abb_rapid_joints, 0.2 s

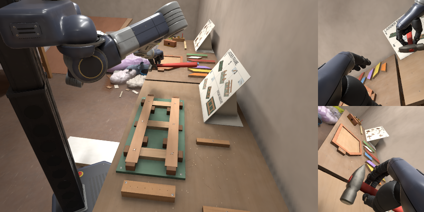R joints -9 106 -121 90 31 -45 93, 496 197 174, 40 15 -91, 62 68 39, 14, tips 15 32 124, 24 60 125, 7 62 125, -10 43 56, -22 42 51. L joints 105 26 -40 110 91 -90 -49, 367 407 212, 55 -23 -80, -74 30 -60, 96, tips 15 12 123, 21 -105 125, 4 -107 125, -13 -107 121, -28 -104 102. Torso joints 544. Base. Camera 56 -762 573, 36 75 -55, 91 -42 3
T_ROB_R: MoveAbsJ [-9.1,106.0,-121.3,89.8,31.3,-44.9,92.8], vmax, fine, tool0;
T_ROB_R: g_MoveTo 14.2;
T_ROB_R: Set_thumb [14.9,31.8,123.9];
T_ROB_R: Set_index [23.5,60.4,124.7];
T_ROB_R: Set_middle [6.6,61.6,125.2];
T_ROB_R: Set_ring [-10.1,43.2,55.7];
T_ROB_R: Set_little [-21.8,41.7,51.0];
T_ROB_L: MoveAbsJ [105.3,26.5,-39.7,110.2,90.9,-90.2,-49.1], vmax, fine, tool0;
T_ROB_L: g_MoveTo 96.0;
T_ROB_L: Set_thumb [15.0,12.1,123.0];
T_ROB_L: Set_index [21.1,-104.9,124.5];
T_ROB_L: Set_middle [3.8,-106.5,125.0];
T_ROB_L: Set_ring [-12.5,-107.2,121.2];
T_ROB_L: Set_little [-27.9,-104.0,102.4];
Set_torso [543.7];
Set_base [0.0,0.0,0.0];

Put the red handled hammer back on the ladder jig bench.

T_ROB_R: MoveAbsJ [-8.7,106.3,-121.1,90.5,31.0,-45.2,93.0], vmax, fine, tool0;
T_ROB_R: g_MoveTo 0.0;
T_ROB_R: Set_thumb [16.3,44.9,119.9];
T_ROB_R: Set_index [22.8,55.5,123.2];
T_ROB_R: Set_middle [6.0,57.3,122.9];
T_ROB_R: Set_ring [-10.2,43.5,55.4];
T_ROB_R: Set_little [-21.4,41.7,51.0];
T_ROB_L: MoveAbsJ [105.5,26.3,-39.7,110.7,90.9,-90.3,-48.9], vmax, fine, tool0;
T_ROB_L: Set_thumb [14.9,12.1,123.5];
T_ROB_L: Set_index [21.4,-105.3,124.4];
T_ROB_L: Set_middle [3.8,-106.7,125.0];
T_ROB_L: Set_ring [-12.5,-107.3,121.2];
T_ROB_L: Set_little [-27.8,-104.0,102.4];
Set_base [16.2,13.3,3.7];
